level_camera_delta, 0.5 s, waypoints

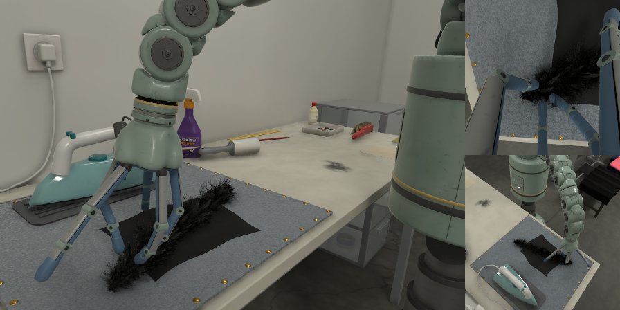R -140 285 455, -17 98 -7, 97 16 -21, 26, tips 0 -20 192, 127 -41 175, 11 15 192, -11 15 191, -135 -44 168. Camera 324, 1 28 96, 100 -3 0

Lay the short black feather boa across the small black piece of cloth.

R523416509500500500542t500478500i507497494m514519500r486518500l497499497
